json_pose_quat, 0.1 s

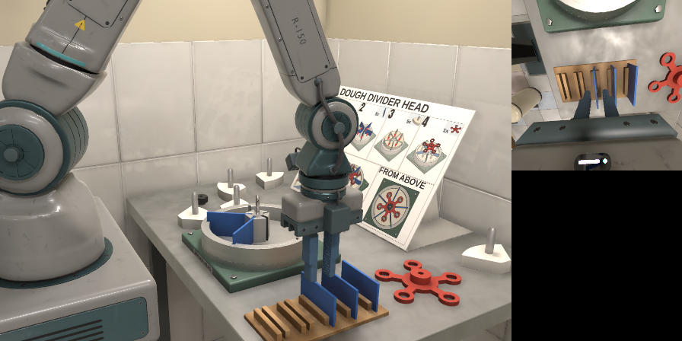R 414 -127 901, 0 0 -100, 100 0 0, 22. Base. Camera 23 -659 1257, 45 84 -30, 88 -47 0
{"arm": {"position": [0.414, -0.127, 0.901], "rotation": [0.001, -0.709, -0.705, -0.001], "gripper": 0.022}, "base": [0.000, 0.000, 0.000]}

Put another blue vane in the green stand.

{"arm": {"position": [0.413, -0.126, 0.887]}}
